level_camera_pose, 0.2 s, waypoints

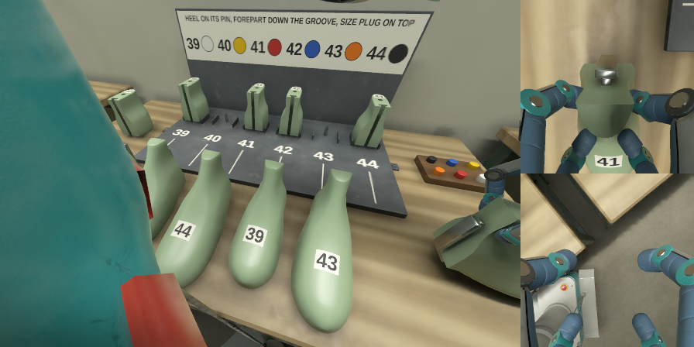R 443 86 -142, 25 95 19, -14 23 -96, 65, tips 0 -40 123, 39 0 123, 0 39 123, -39 0 123. L 298 193 119, -12 99 3, -48 -9 87, 33, tips 0 25 122, 28 0 122, 0 -22 121, -21 0 121. Base. Head 51 43. Camera 311, 0 68 73, 100 0 0
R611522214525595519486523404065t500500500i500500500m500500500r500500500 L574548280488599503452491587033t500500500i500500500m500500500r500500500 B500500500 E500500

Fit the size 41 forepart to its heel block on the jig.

R610521214525595519486523404066 L572538286488599504460491591018t500472483i460500474m501532478r531501478
